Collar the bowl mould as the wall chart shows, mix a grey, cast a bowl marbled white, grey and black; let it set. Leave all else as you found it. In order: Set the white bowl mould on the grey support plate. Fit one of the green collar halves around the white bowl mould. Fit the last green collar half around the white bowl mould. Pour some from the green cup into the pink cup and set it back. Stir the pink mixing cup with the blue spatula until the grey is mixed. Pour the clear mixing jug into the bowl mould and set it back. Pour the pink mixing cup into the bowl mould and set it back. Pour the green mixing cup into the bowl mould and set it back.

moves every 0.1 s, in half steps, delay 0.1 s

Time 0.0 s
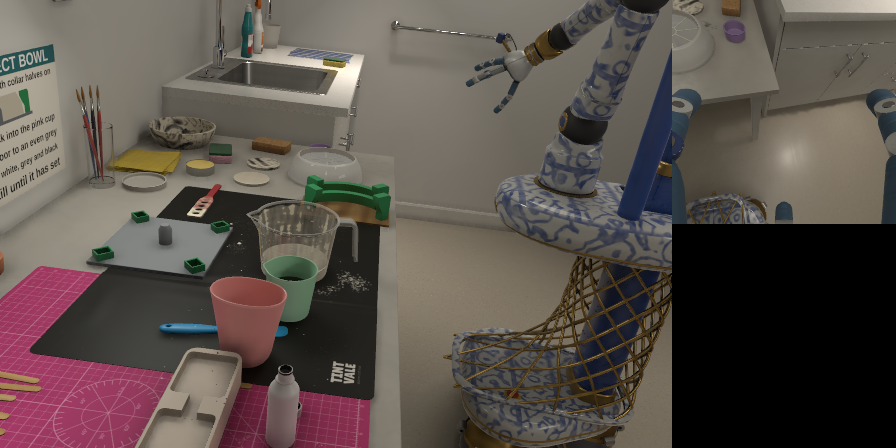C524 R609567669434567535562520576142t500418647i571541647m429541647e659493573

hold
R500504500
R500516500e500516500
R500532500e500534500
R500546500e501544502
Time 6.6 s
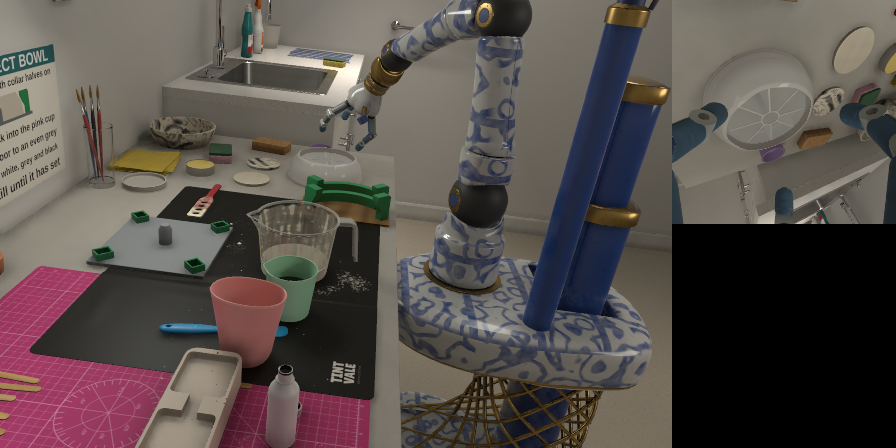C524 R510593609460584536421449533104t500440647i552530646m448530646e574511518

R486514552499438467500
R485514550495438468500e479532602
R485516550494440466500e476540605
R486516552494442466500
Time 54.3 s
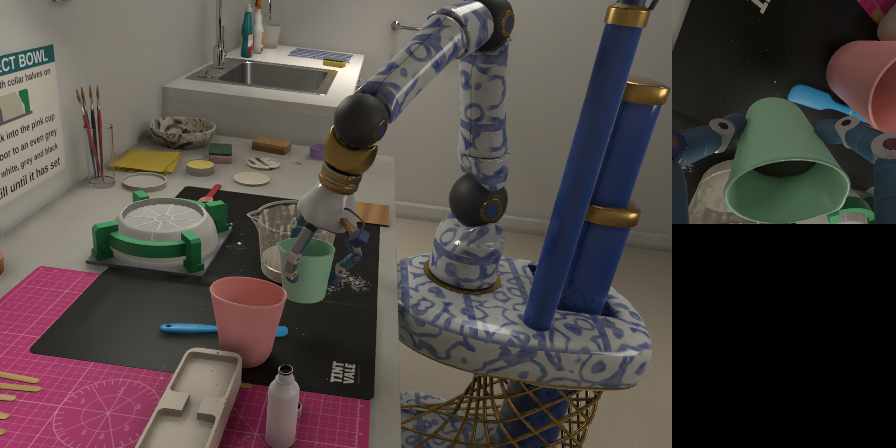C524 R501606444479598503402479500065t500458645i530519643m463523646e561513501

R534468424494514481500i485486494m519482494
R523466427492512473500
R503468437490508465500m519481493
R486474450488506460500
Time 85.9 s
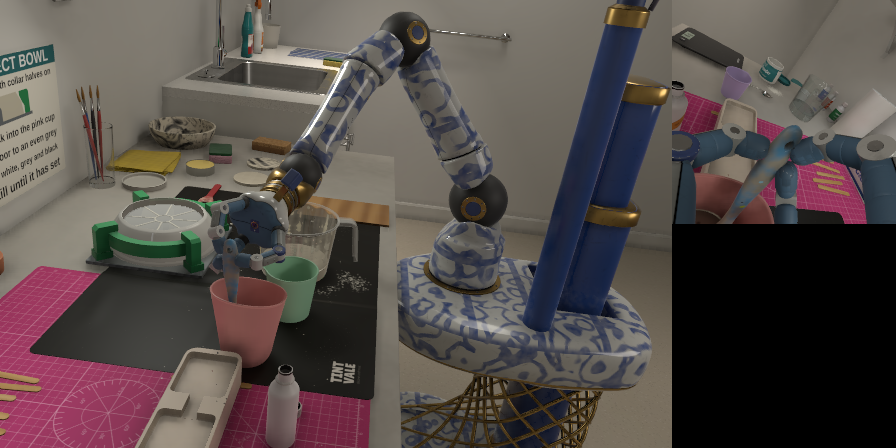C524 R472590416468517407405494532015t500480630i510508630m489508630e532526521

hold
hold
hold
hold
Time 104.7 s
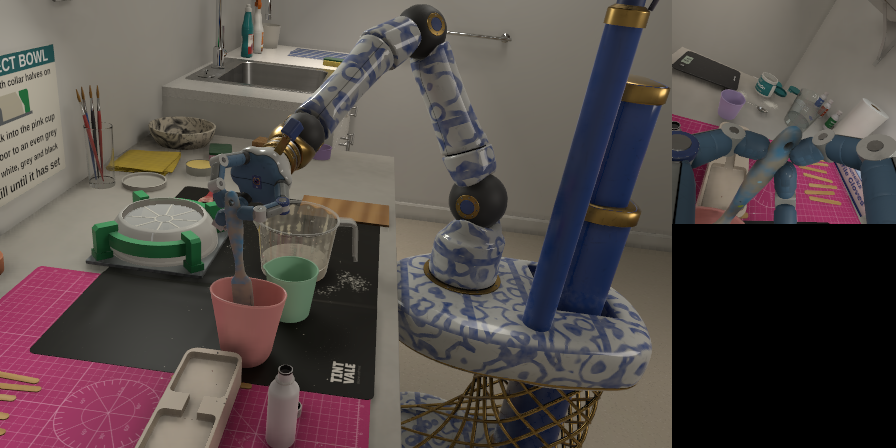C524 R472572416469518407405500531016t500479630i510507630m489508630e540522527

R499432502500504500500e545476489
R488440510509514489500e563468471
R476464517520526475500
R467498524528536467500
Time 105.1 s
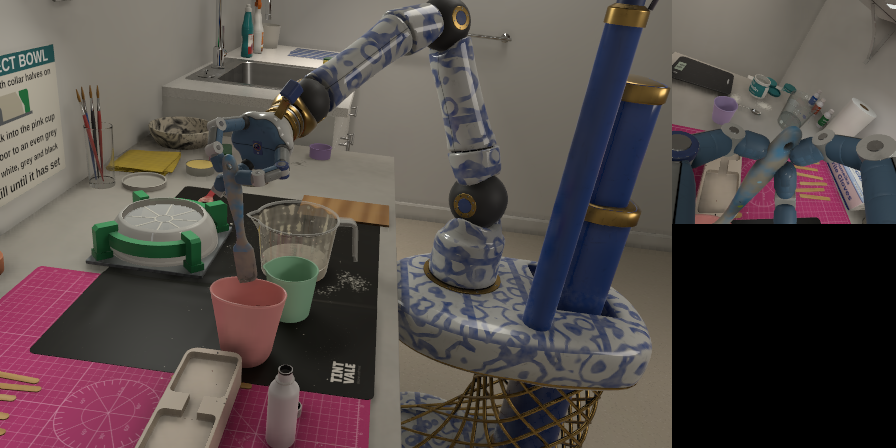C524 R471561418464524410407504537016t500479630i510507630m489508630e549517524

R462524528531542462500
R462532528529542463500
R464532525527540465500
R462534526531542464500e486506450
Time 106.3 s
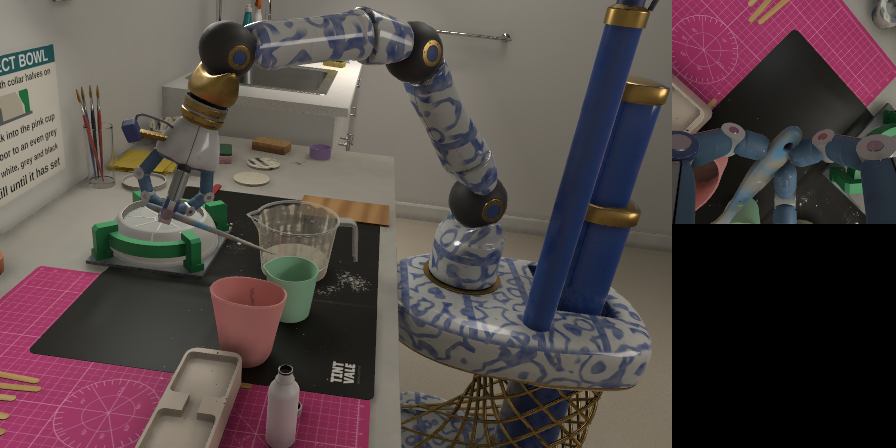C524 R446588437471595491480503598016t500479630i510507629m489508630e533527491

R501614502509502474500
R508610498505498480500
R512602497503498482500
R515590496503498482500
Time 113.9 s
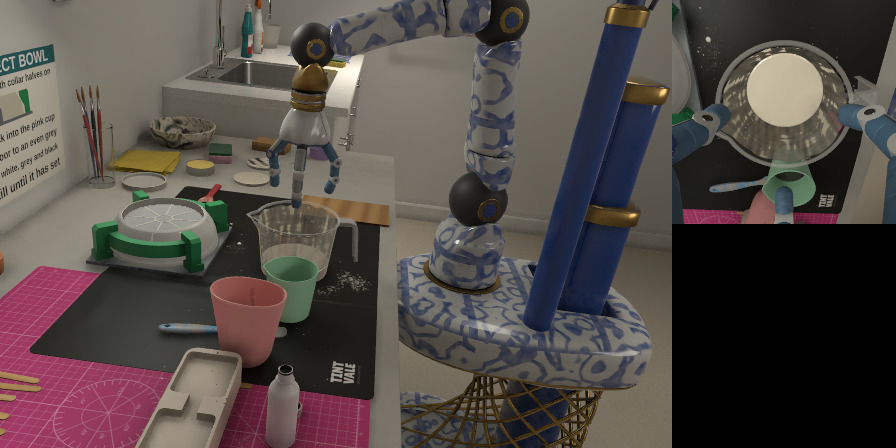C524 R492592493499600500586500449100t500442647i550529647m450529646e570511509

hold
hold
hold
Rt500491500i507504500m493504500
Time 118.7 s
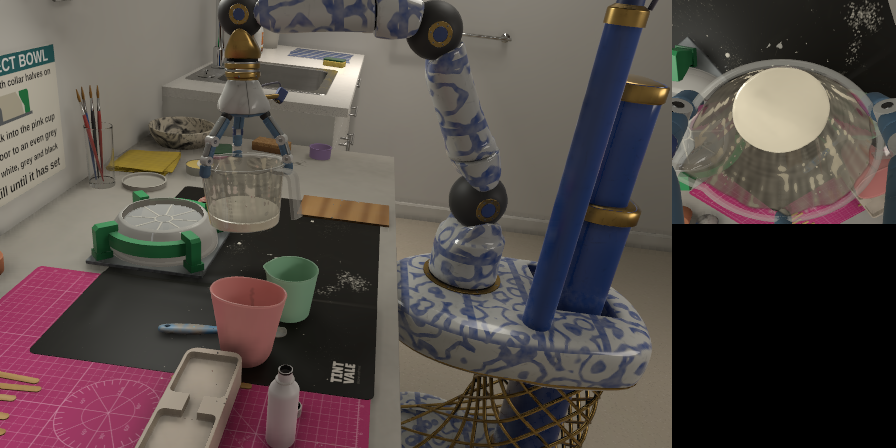C524 R465582491509599489530487406142t500420646i566538647m424543643e543519505

R429494493490554493500
R434494494488554493500
R434494494484552494500
R438494495482550497500t499533505m544476507
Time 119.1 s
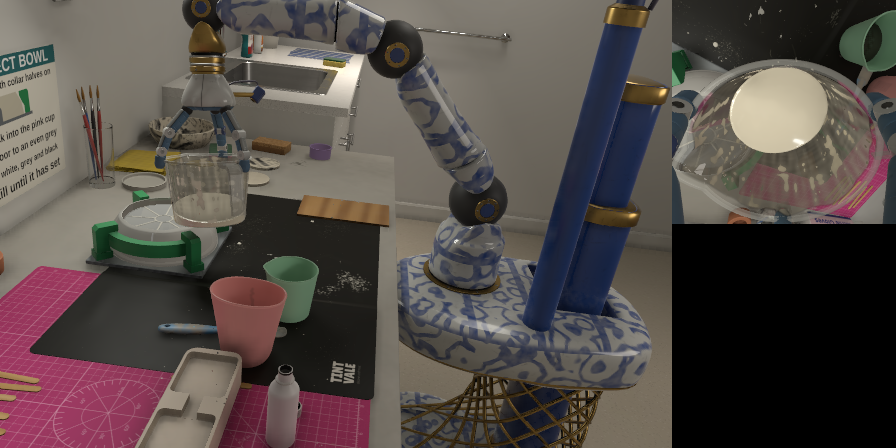C524 R451581489509597479490480403142t500420646i566538647m424543643e527528505

R443496496480548497500
R445498497479548498500
R448498499477546500500
R450498500475546501500
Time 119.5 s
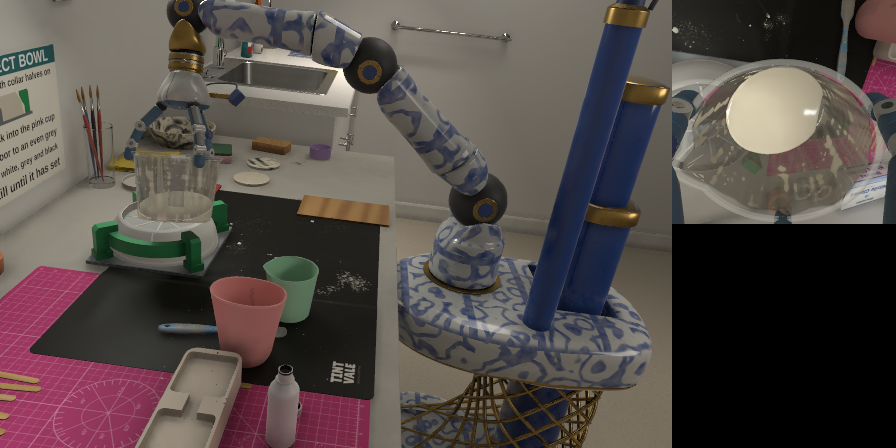C524 R438581488502593463456468416142t500420646i566538647m424542643e517537508

R453498497474544503500t499533505e497504511
R454498499474544503500t499533505i455473501
R456498498474544503500t499533505
R456498500474544503500t498533505
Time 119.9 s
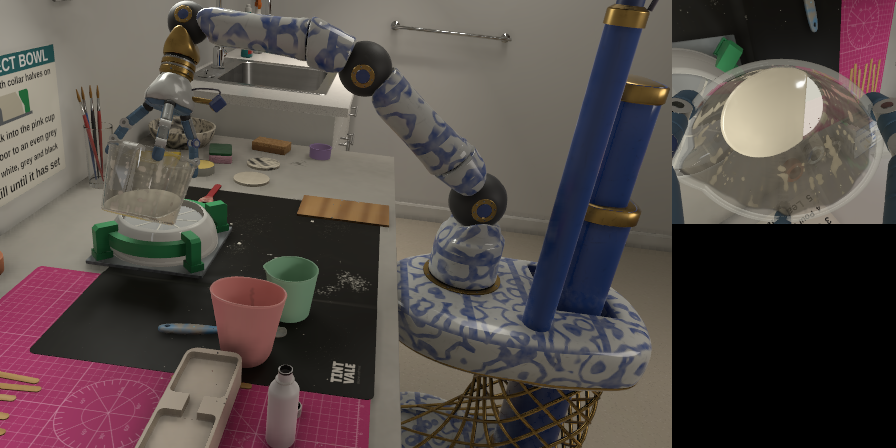C524 R427582487487585449433455441142t500420646i566538647m424542643e516539511

R458498500474540505500t498533505
R462498498476536505500t498534505m544477507
R469498501480532504500t498534505
R475498499484528503500t498534505
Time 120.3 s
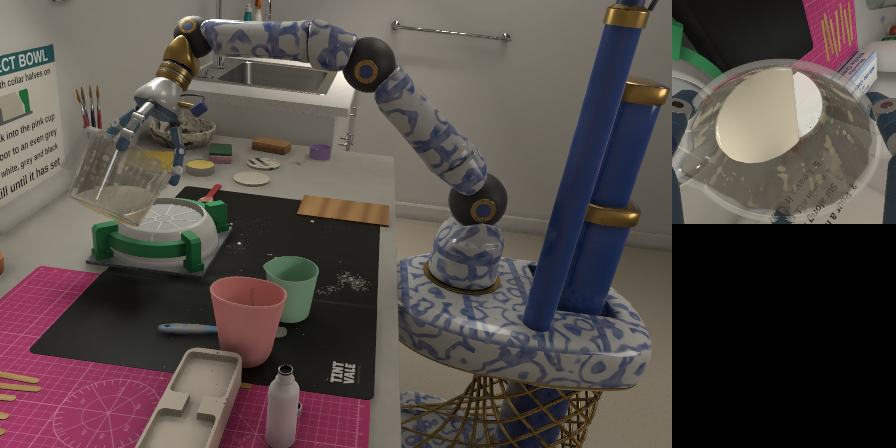C524 R418582486470575442421446471142t500420646i566537647m424542643e517537513

R481496499488522503500t498534505
R485496500490516503500t498534505
R492496500t498534505
Rt498534505
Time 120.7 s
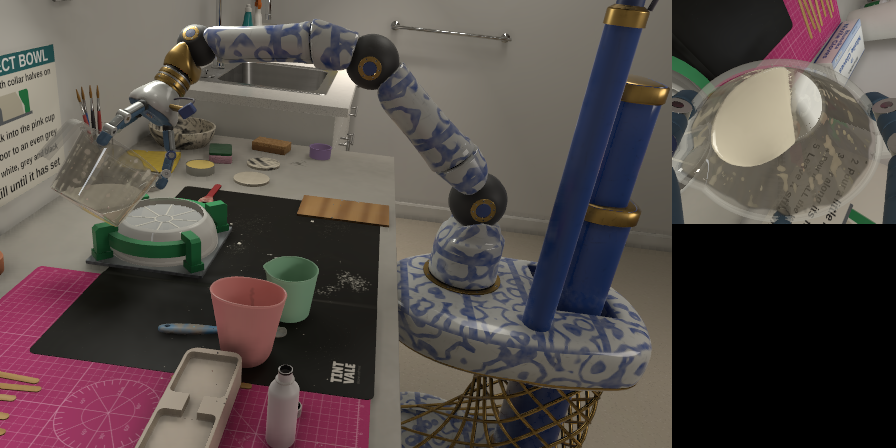C524 R413582486461570441418444487142t500420646i566537647m424542643e519536512

R502496499499500502500t498534505
Rt498534505
R502496501t498534505
Rt498534505
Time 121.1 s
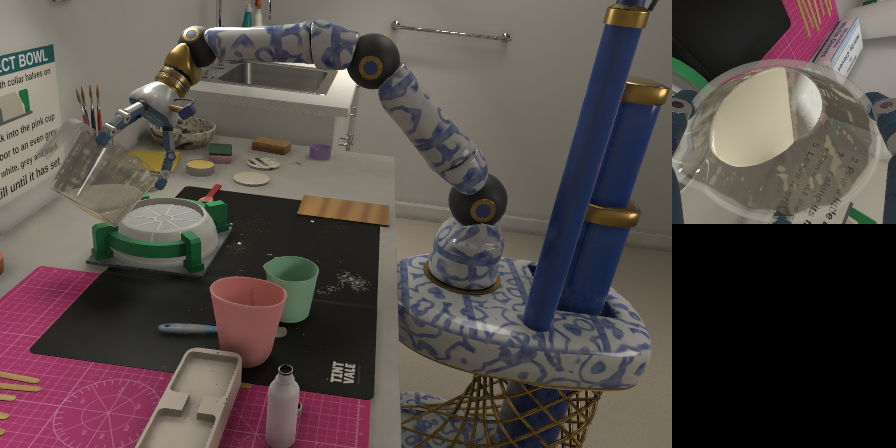C524 R413582486460570441419443487142t500420646i566537647m424542643e519535513

Rt498534505
Rt498534505m544478507
Rt498534505i456474501
Rt498535505
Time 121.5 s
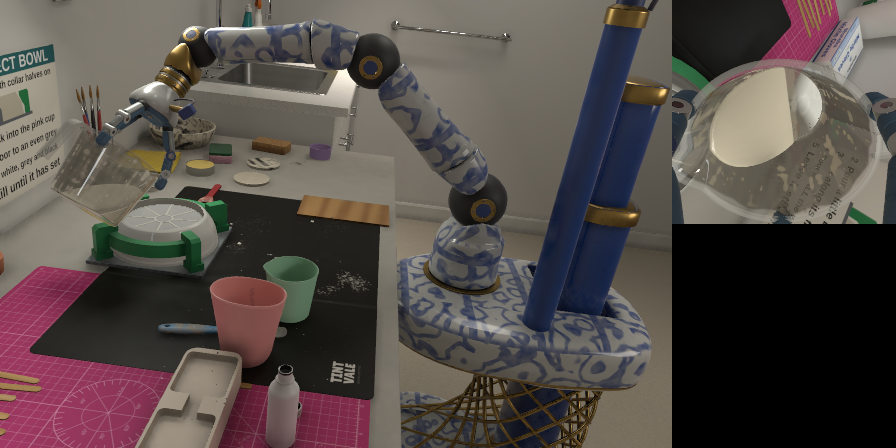C524 R413582486460570441419443487142t500420646i566537647m424542643e519535513

Rt498535505
Rt498535505
Rt497535505i456474502
Rt497535505
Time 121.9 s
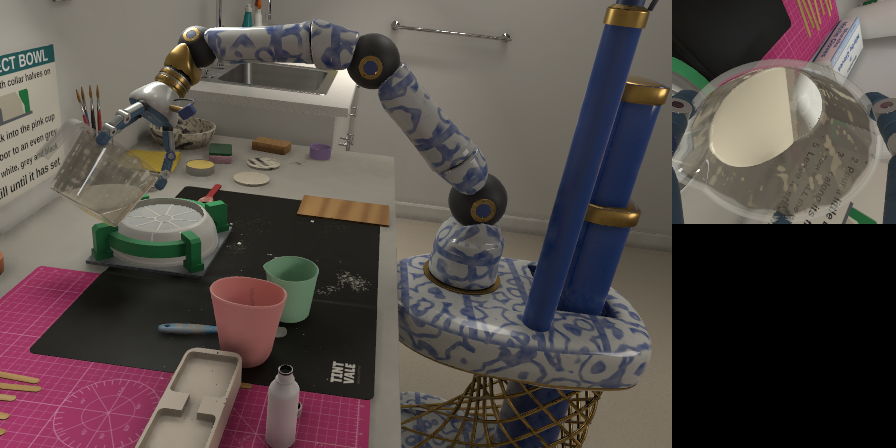C524 R413582486460570441419443487142t500420646i566537647m424542643e519535513

Rt497535505i457474502
R502496501495500504500t497535505
R507502508486500510500t497535505
R511508516477500515500t497535505
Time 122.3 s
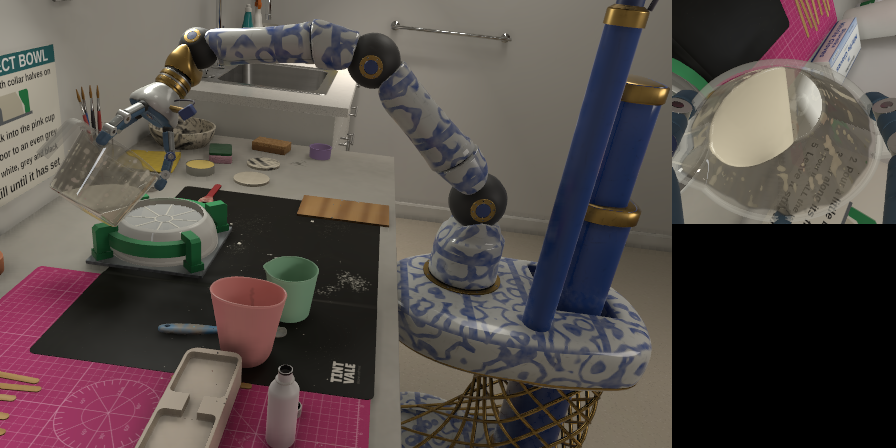C524 R413582486459568439420442489142t500420646i566537647m424542643e519535513

R512508519475500515500t497535505
R511508516479500514500t497535505
R509504510484500511500t497535505
R506502507490500507500t497535505
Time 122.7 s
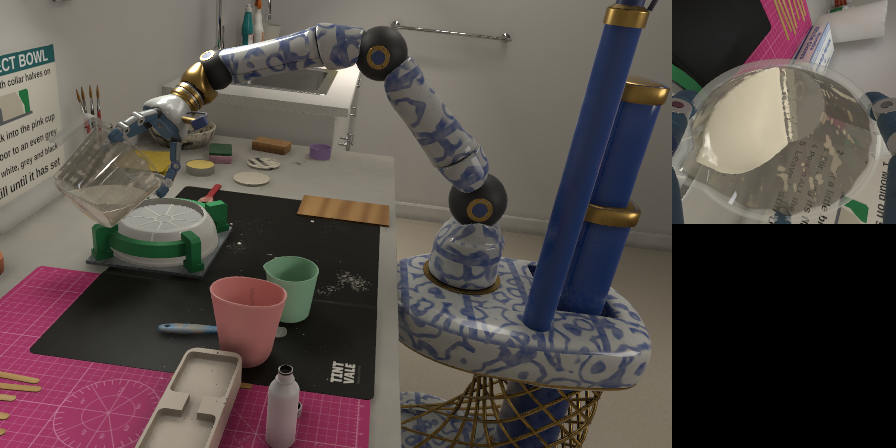C524 R415585488453554430426433498142t500420646i566537647m424542643e523532519

R504502505493500504500t497535505
R504502505493500504500t497535505i458474502
R504502505493498504500t497535505
R504502507493500504500t497536505
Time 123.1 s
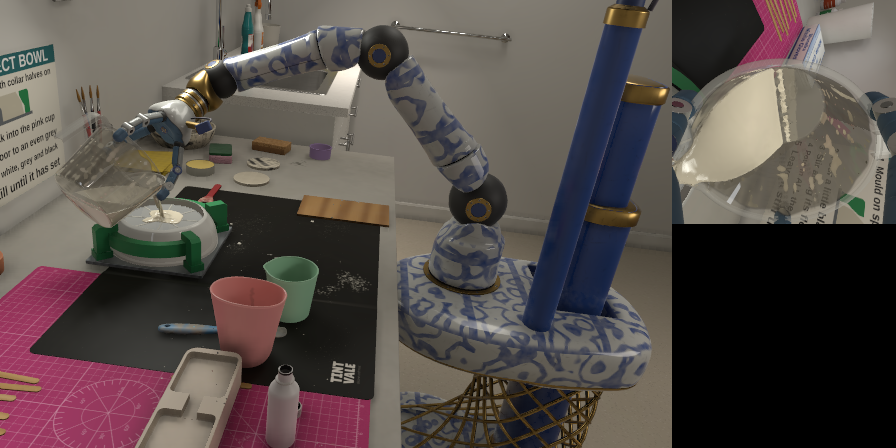C524 R416585489451548427428430502142t500420646i566537647m424542643e523532521

R506502505493500504500t497536505
R506500505493500506500t497536505
R504500505493500506500t497536505
R504502505493500504500t497536505
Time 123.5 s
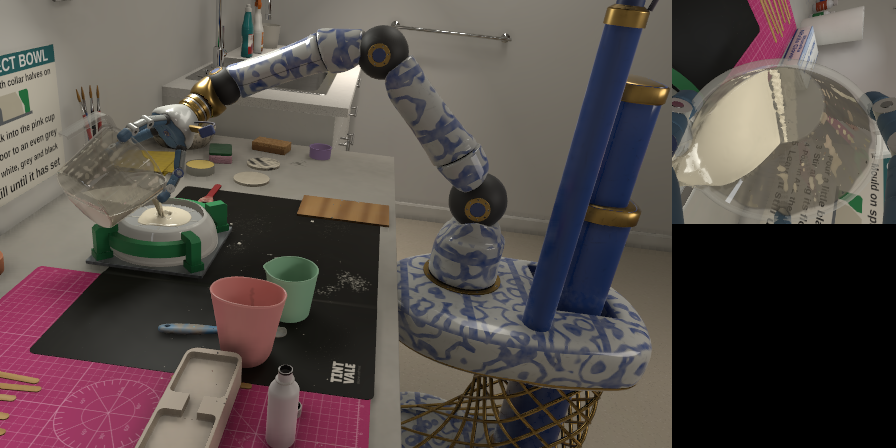C524 R416586490450544425430428505142t500420646i566537647m424542643e523532523

R506502505493500504500t497536505
R504502505493500504500t497536505
R504502505493500506500t497536505
R504502505493500506500t497536505
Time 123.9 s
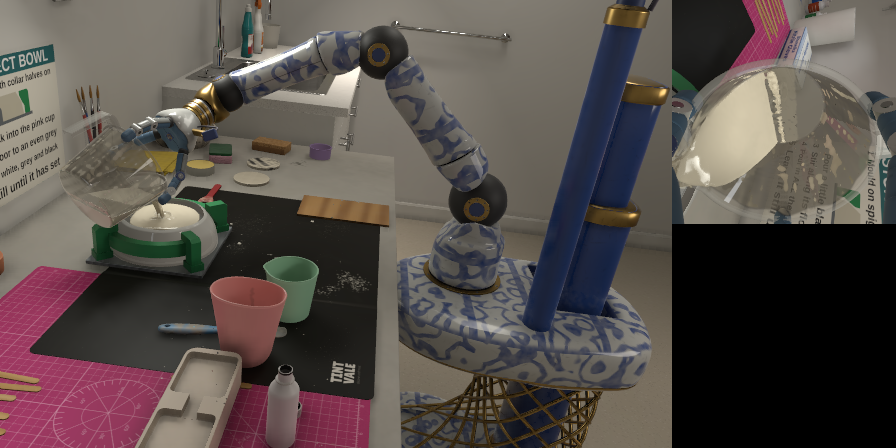C524 R417587491449539424432427508142t500420646i566537647m424542643e523533524

R506502505493500504500t497536505i459475502
R506502505493500504500t497536505
R504502505493498504500t497536505
R504500505493500504500t497536505
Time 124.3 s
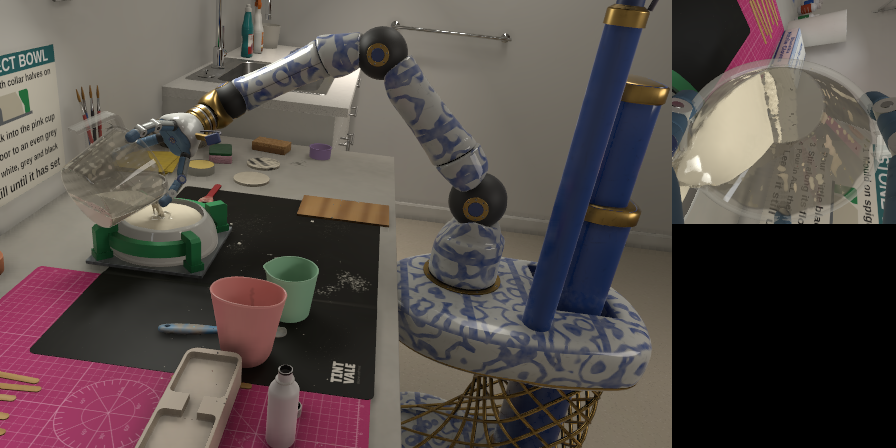C524 R418588492448534422434425511142t500420646i566537647m424542643e523533526

R504498505493500506500t497536505
R504496505493500506500t497536505
R504498507493500504500t497536505
R504498505493500504500t497536505
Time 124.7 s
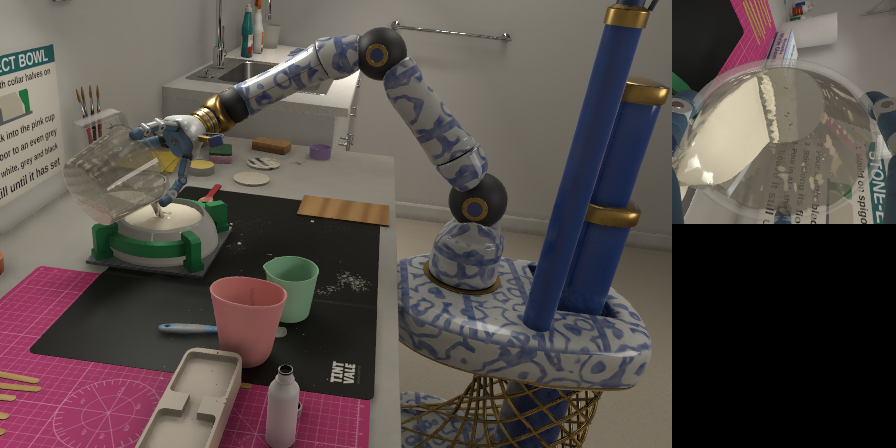C524 R418588493447529421437424514142t500420646i566537647m424542643e523534528

R504496505493500504500t497536505
R504496505493500504500t497536505i459475503m543478507
R506496505493500504500t497536505
R506498505493500504500t497536505e496502501
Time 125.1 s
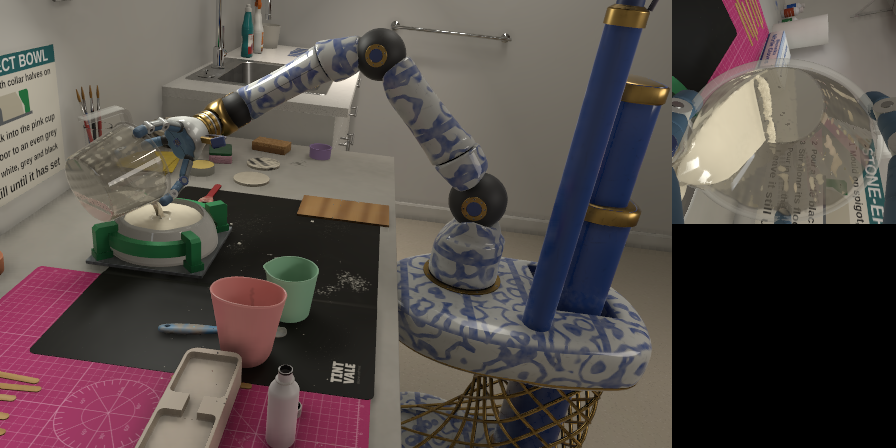C524 R419587494446524419439423518142t500420646i566537647m424542643e523534529

R504498505493498506500t497536505i459475503
R504498505492498507500t497536505m543477507
R506496513486500510500t497536505
R510496514481500512500t497537505
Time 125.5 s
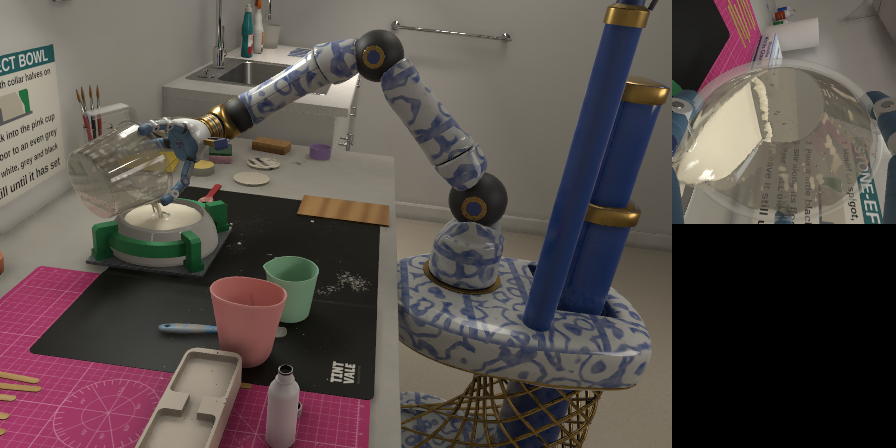C524 R420587495446518418442422522142t500420646i567537647m424543643e522535530

R513498517479500512500t497537505
R514500519477500515500t496537505
R514500519474500518500t496537505i459476503m542477507
R512502521472500518500t496537505
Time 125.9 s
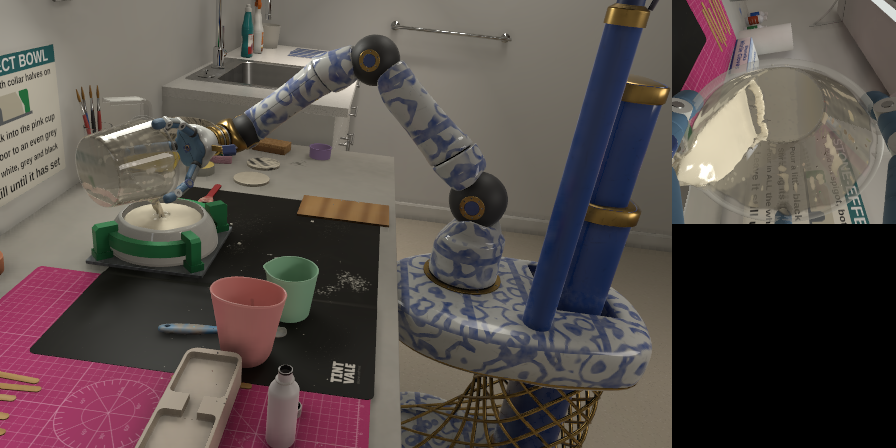C524 R422586499445499417450421534142t500420646i567537647m424543643e521538535

R514504521472500518500t496537505i460476503
R515506523472500518500t496537505
R514506521472500519500t496537505
R514506519476500517500t496537505
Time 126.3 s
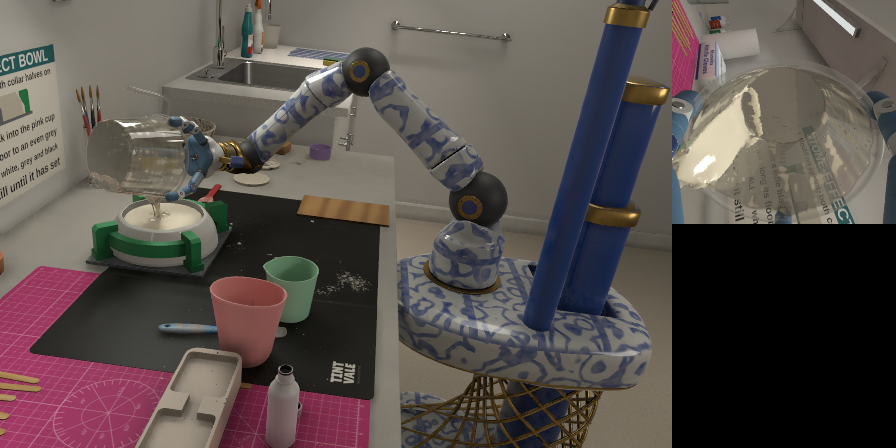C524 R425586504446476419460423550142t500420646i567538647m424543643e518545542

R508502512486500510500t496537505
Rt496537505
Rt496537505
R501500498t496537505
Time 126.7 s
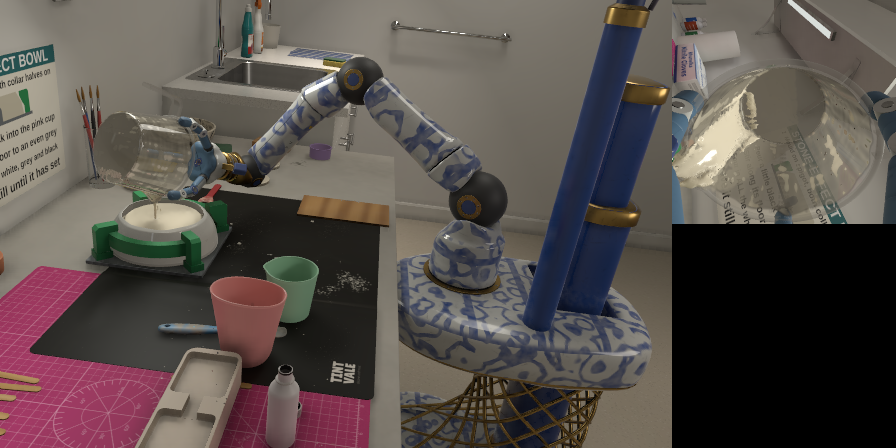C524 R426587506448466422465425556142t500420646i567538647m424543643e516551546

Rt496537505
Rt496537505m541477507
R500498500t496537505
Rt496537505m542477507
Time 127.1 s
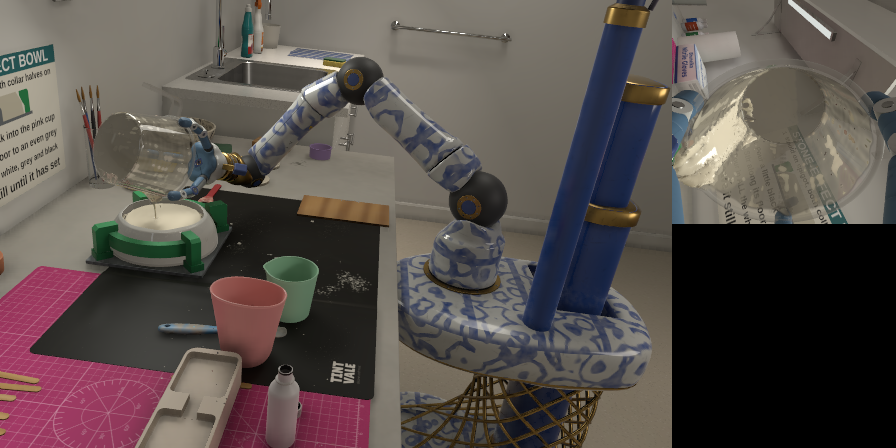C524 R427587506448466422465425556142t500420646i567538647m424543643e516550546

Rt496537505
Rt496537505
Rt496537505
Rt496537505i461476503
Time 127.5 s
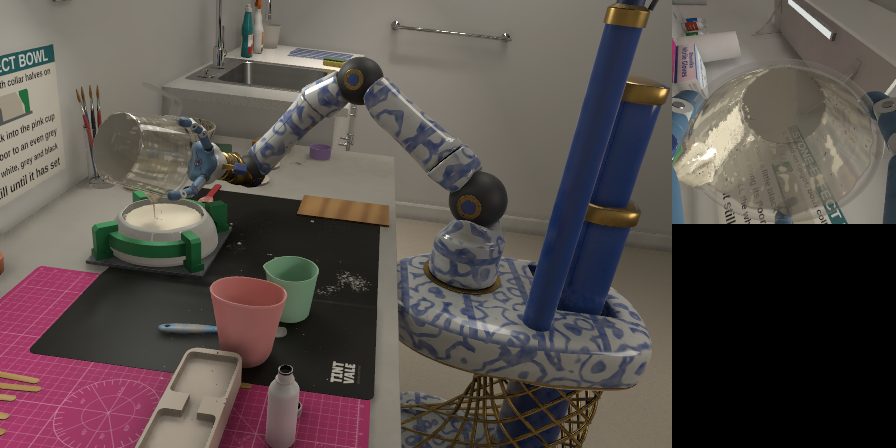C524 R427587506448466422465425556142t500420646i567538647m424543643e516550546

Rt496537505
Rt496537505
Rt496537505
Rt496537505
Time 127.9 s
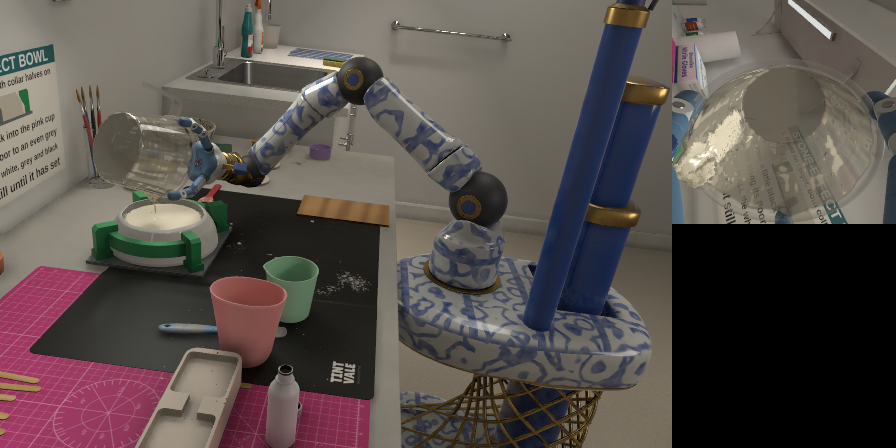C524 R427587506448466422464425556142t500420646i567538647m425543643e516550546

Rt496537505i461477504
Rt496537505m541477508
Rt496537505
Rt496537505
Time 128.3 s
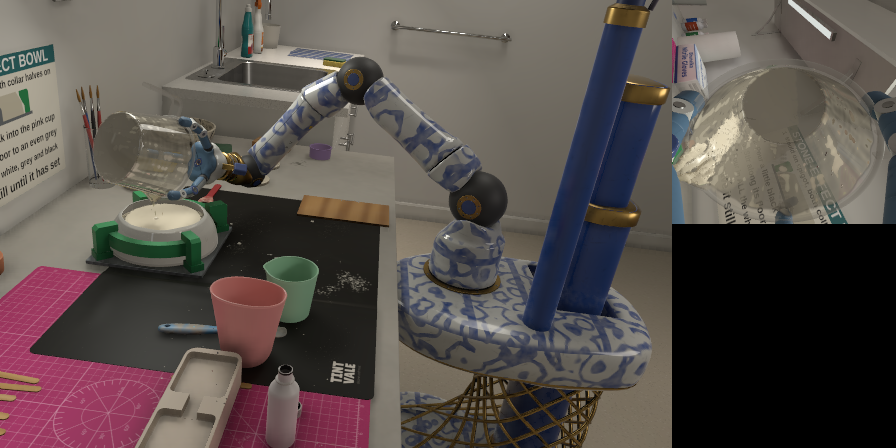C524 R427587506448466422464425556142t500421647i567538647m425543643e516550546

Rt496537505m540477508
Rt496536505
Rt496536505
Rt496536505
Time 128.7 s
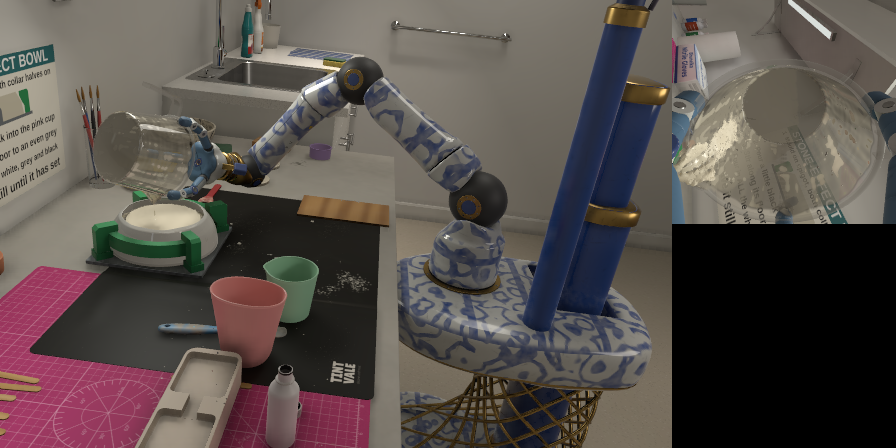C524 R427587506448466422464425556142t500421647i567538647m425544643e516550546

Rt496536505
Rt496536505
Rt496536505
Rt496536505
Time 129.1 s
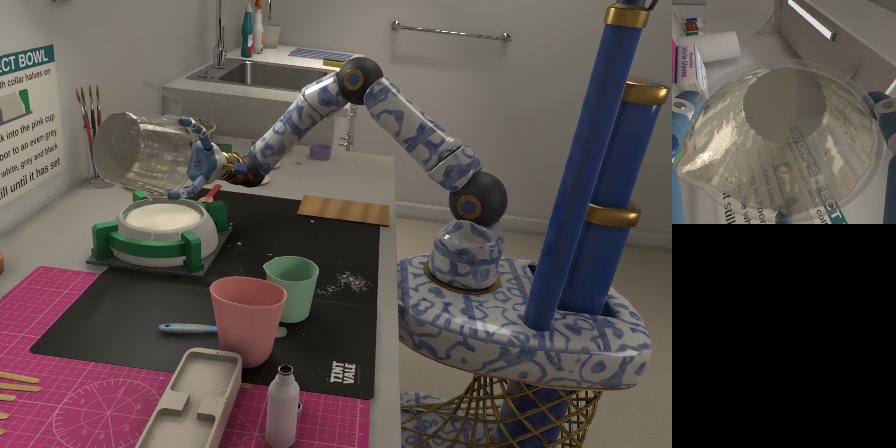C524 R427587506448466422465425556142t500421647i567538647m425544643e516550546

Rt496536505
Rt496536505i460477504
Rt496536505
Rt496536505m539477508
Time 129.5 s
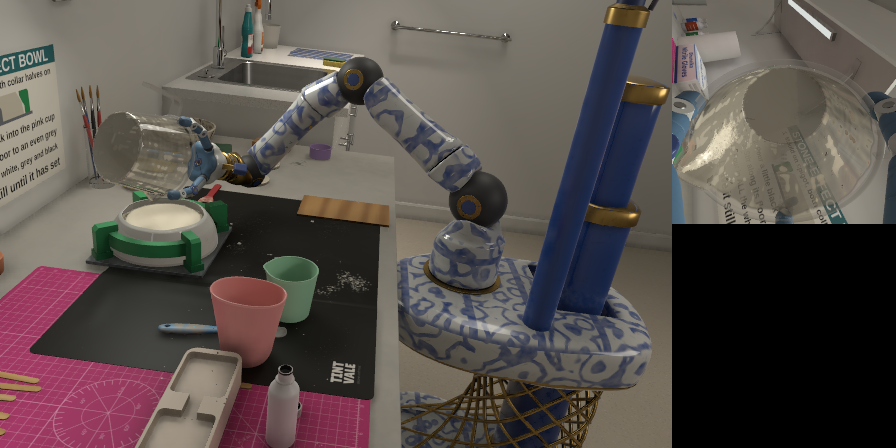C524 R427587506448466422465425556142t500421647i567539647m425544643e516550546

Rt496536505
Rt496536505
Rt496536505m540476508
R496498495505500496500t496536505
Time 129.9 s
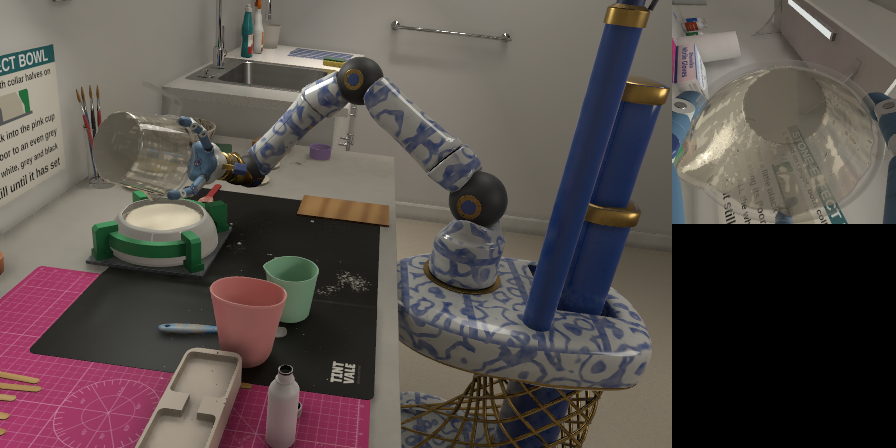C524 R427587506448466422465425556142t500421647i567539647m424544642e516550546

R491496484518498489500t496536504
R484492473533498478500t496536504m539477508
R477488463547500468500t496536504m540477508
R473486456558500462500t496536504
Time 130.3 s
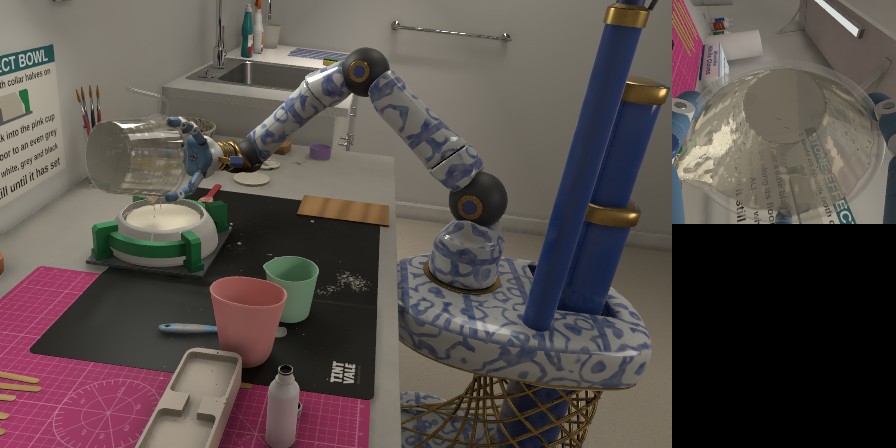C524 R424587502446485417455422543142t500422647i566539647m424544642e518545542

R471484450566498460500t496535504
R483482457568490468500t496535504
R508480469567474479500t496535504
R530482481565460487500t496535504
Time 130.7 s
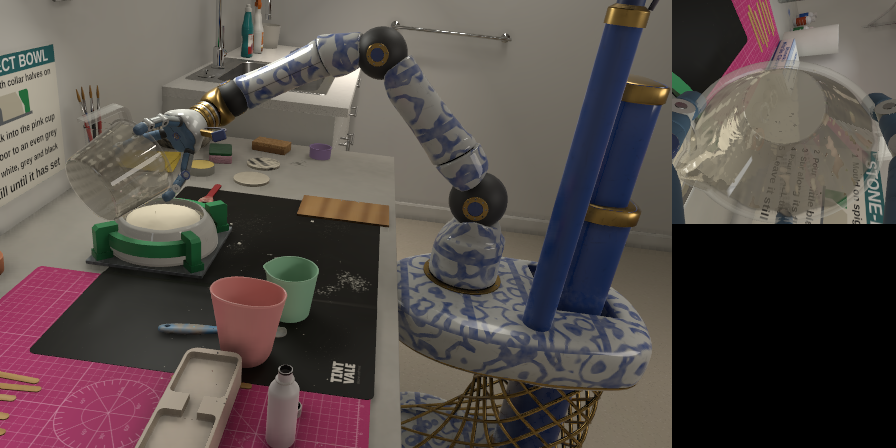C524 R420585492453537420435424503142t500422647i566540647m424544642e523533527

R544484487562450492500t496535504m541476508
R553486489559446495500t496535504
R555486490559444495500t496535504
R559488489559440495500t496535504
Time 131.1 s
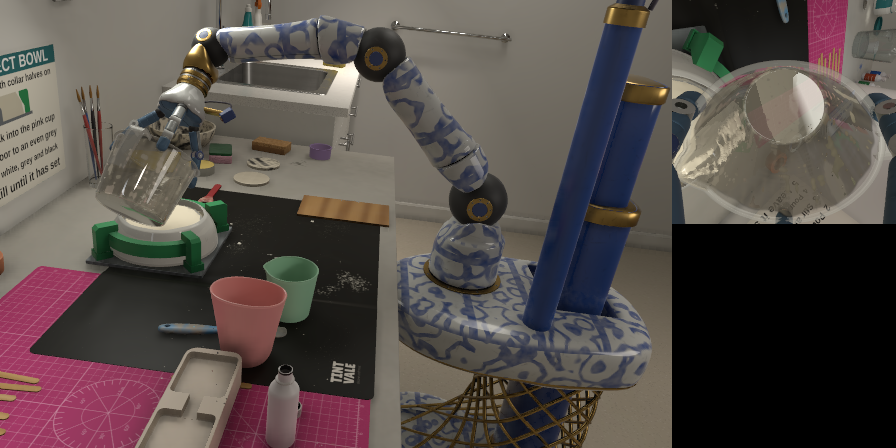C524 R430583490482573434441439448142t500422647i566540647m424544642e522533519

R563490488555438497500t496535504
R571494492550436500500t496535504
R580496498543432504500t496535504
R590498503538426508500t496535504
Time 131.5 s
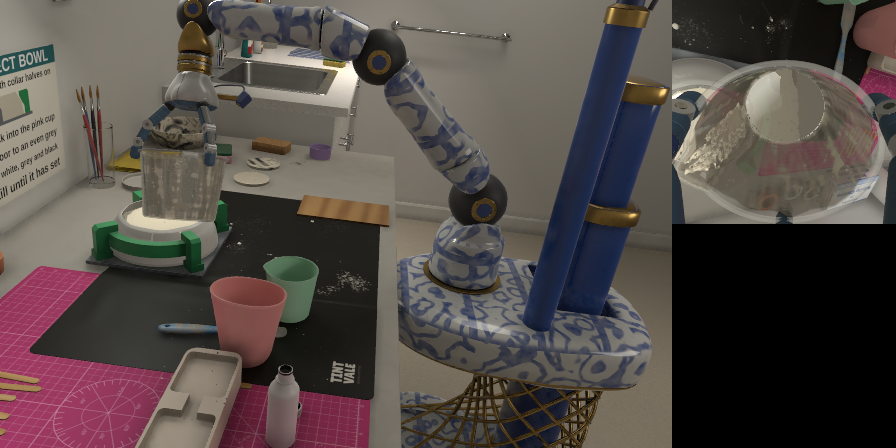C524 R444581489504594465473468409142t500422647i566540647m424544642e521533511

R598500507530422510500t496535504e580444475
R605504511522420510500t496535504e596440487
R611508516513418511500t496535504
R611508518510418512500t496535504
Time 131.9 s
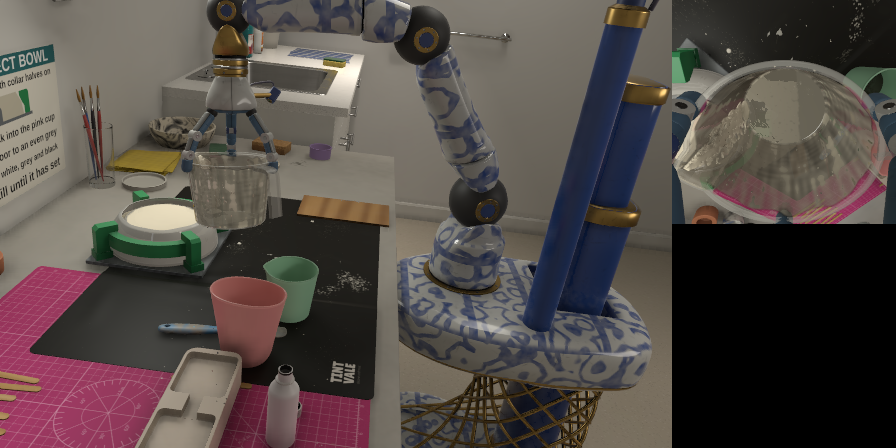C524 R464582492507599488528487405142t500422647i566540647m424544642e538522506

R609506518510420512500t496535504
R603516516509426510500t496534504
R592534515509434508500t496534504
R568556512506450507500t496534504
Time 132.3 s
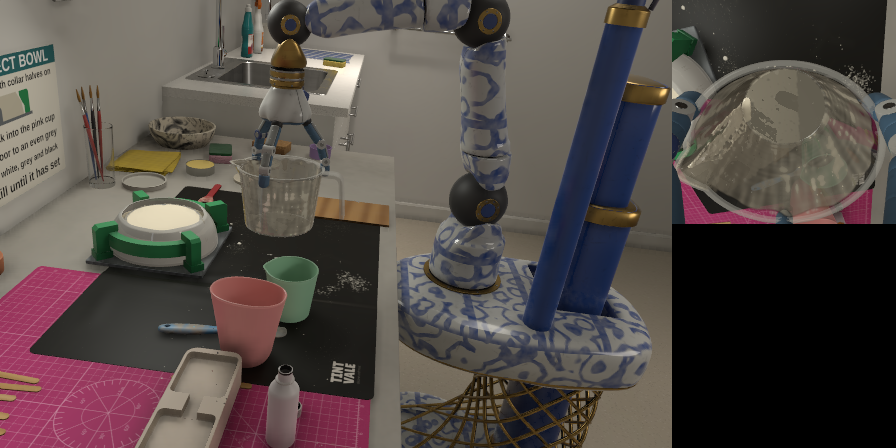C524 R486585496501600498575498434142t500422647i567540647m424544642e562512509

R537574506502474501500t496534504
R513578501502492499500t496534504
R502566499t496534504m541477508
R502550499t496534504
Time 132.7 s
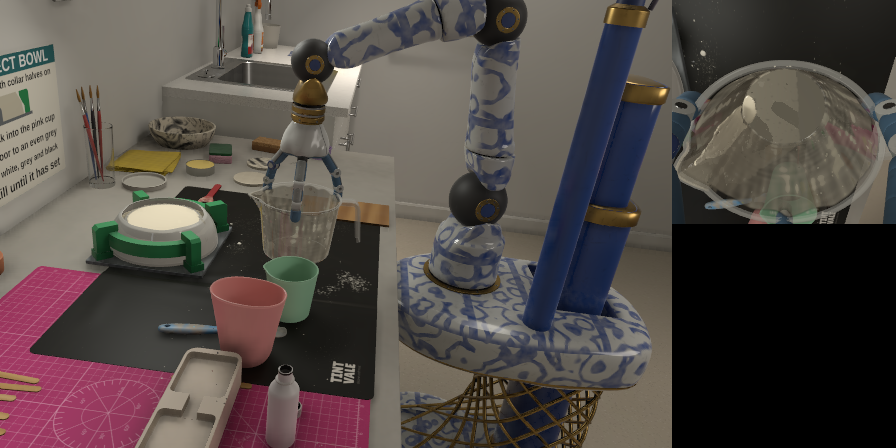C524 R492600497499600500586501448142t500422647i567540647m424544642e569511510

R500538500t496534504
R498526501t496534504m541476508
R500512500t496534504
Rt496534504
